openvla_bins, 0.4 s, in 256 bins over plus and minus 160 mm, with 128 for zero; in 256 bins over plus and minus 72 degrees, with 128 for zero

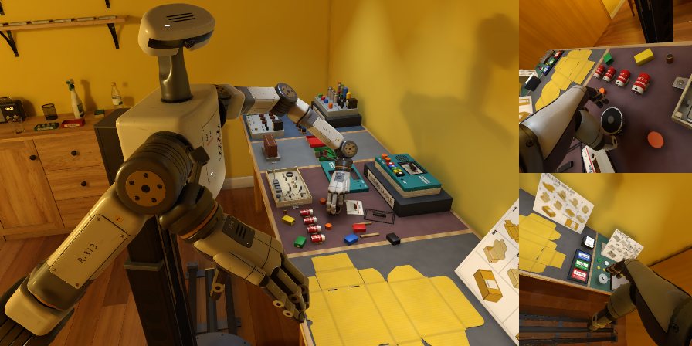R -4 169 524, 5 88 48, 99 3 -16, 96, tips 15 -12 123, 21 106 124, 4 106 125, -13 107 122, -28 104 102. L 293 126 1503, 5 88 48, 37 -46 80, 68, tips 15 -5 125, 24 -89 125, 6 -89 125, -10 -40 66, -22 -39 59. Base. Camera 891, -5 -88 -48

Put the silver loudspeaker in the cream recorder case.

128 128 128 128 128 128 255 128 128 128 128 128 128 128 128 128 128 128 128 128 128 128 128 136 132 128 128 128 164 128 125 128 128 133 128 128 131 128 128 128 128 128 128 128 128 128 128
